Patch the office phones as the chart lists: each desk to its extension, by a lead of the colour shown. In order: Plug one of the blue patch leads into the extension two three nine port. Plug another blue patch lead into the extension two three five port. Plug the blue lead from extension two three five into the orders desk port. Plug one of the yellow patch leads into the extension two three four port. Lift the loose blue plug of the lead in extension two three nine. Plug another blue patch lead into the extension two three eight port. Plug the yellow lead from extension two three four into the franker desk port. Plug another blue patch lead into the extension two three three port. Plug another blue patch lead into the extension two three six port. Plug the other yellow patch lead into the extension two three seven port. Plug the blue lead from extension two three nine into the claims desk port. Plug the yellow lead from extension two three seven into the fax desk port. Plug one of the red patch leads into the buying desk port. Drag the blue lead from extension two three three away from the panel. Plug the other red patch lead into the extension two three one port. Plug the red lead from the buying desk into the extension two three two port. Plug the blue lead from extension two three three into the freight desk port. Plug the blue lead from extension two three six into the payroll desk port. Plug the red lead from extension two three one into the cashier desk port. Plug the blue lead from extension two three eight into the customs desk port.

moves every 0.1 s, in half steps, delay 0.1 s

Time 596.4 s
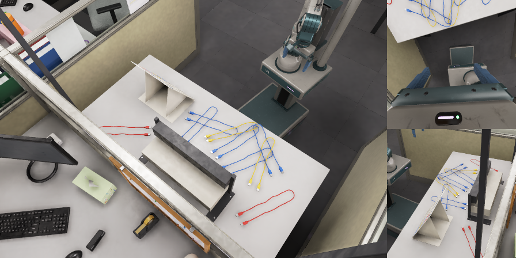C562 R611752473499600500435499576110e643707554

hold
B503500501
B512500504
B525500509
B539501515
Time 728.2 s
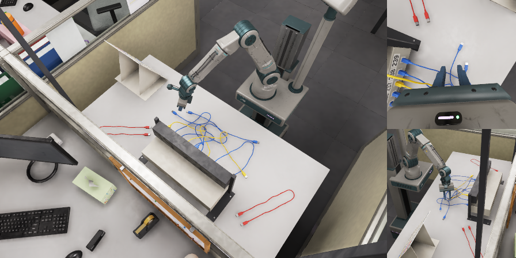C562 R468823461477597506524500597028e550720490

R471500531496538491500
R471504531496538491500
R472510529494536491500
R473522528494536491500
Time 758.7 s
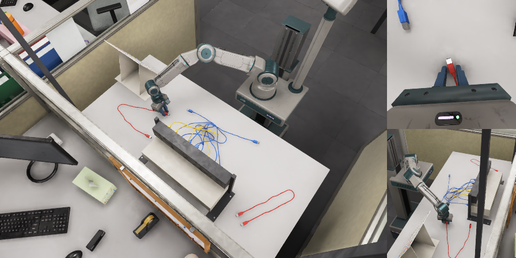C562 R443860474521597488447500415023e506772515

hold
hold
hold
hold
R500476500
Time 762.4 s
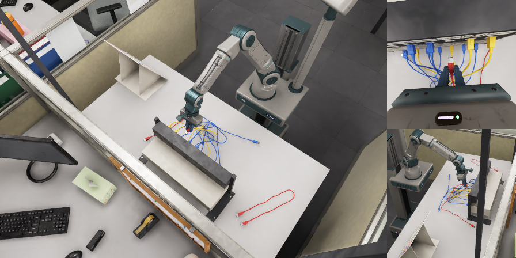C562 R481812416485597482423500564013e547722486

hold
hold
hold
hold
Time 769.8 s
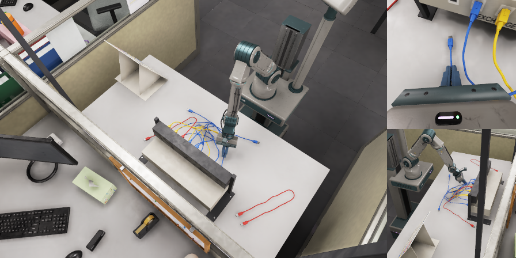C562 R529853396487585449403500525002e552726466

R530498531500474500500
R527498529500474500500
R526500526501474498500
R524502525499474497500
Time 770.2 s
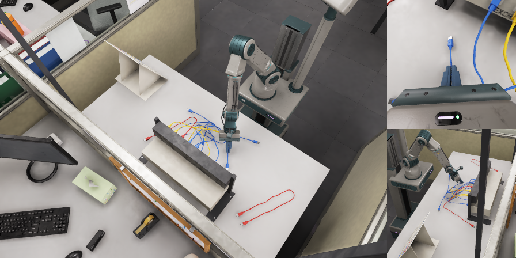C562 R536852403497585447400499504002e547725475

R524502525498474499500
R524502522500474500500
R526502522500474500500
R524504522500474500500
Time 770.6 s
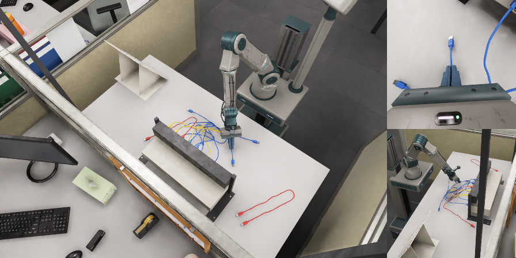C562 R541853408507585448401500486002e539728486

R523506524500474500500
R523508524500474500500
R523510524500476500500e447548557
R522514521498478499500e451550547
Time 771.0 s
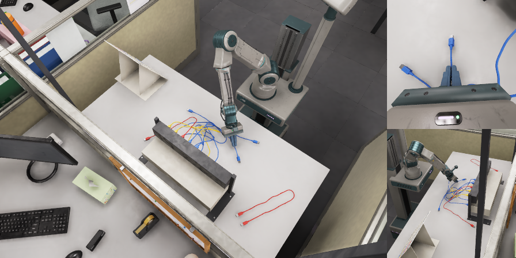C562 R546854413517585450405500468002e530734496

R517520518498480499500e460544529
R513520513501486498500e474530514
Re488516504
R502502501500498500500
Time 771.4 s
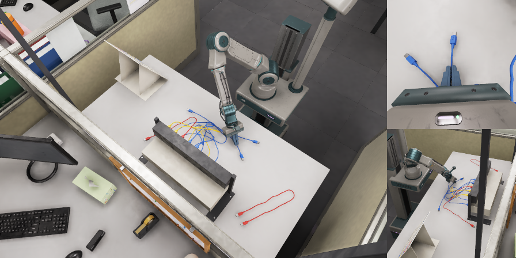C562 R549858417523585452410500457002e522742502

hold
hold
R500500500500500500526
hold
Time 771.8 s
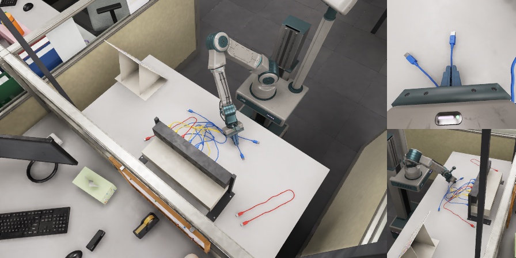C562 R549858417523585452410500456002e521743503

hold
hold
hold
hold
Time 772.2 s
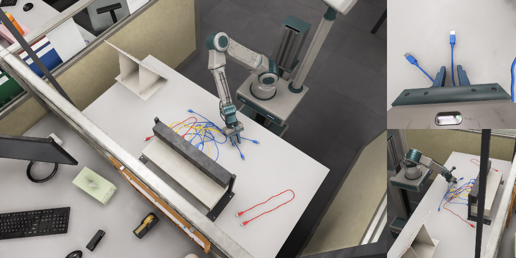C562 R549858416523585452410500456028e521743503

hold
R497490505
R493472515
R490454522
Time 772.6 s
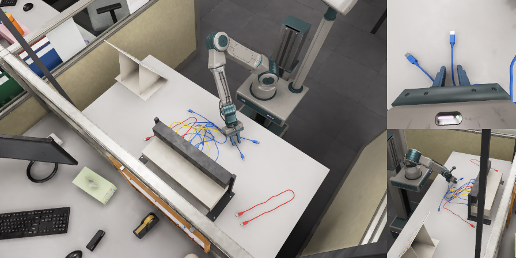C562 R549856417523585452410500456028e521743504

R487442527
R488444526
R490454522
R495472511
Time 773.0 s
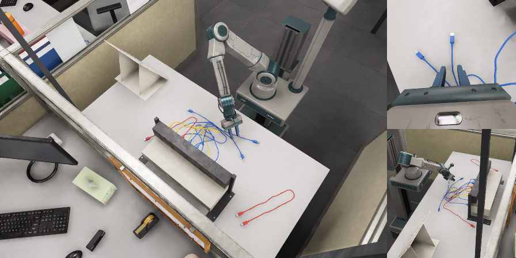C562 R546845422523585452410500456028e522745520

R498488503
hold
hold
R502476501
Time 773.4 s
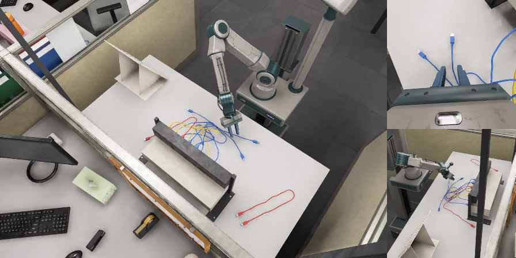C562 R546843423523585452410500456028e523745525

R503454495502502501500
R512444470502512501500
R523452439500522500500
R532470413500532500500
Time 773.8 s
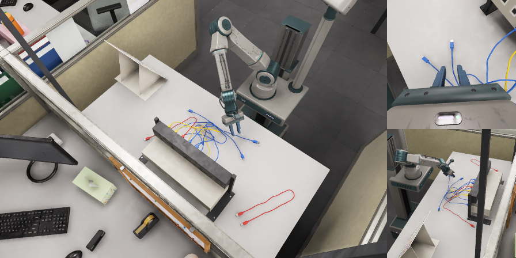C562 R547834420520585451408500461028e526741525

R536486407501536498500
R536494407500536500500
R533496412500536500500e601438372
R529494417499534502500e594458389
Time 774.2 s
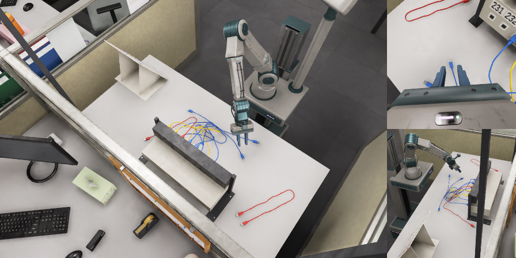C562 R553831403510585449402501482028e542724500

R527494420500532500500e586474403
R525494424500530500500e579484413
R526496422500530500500e571492419
R526496419499532502500e562502421
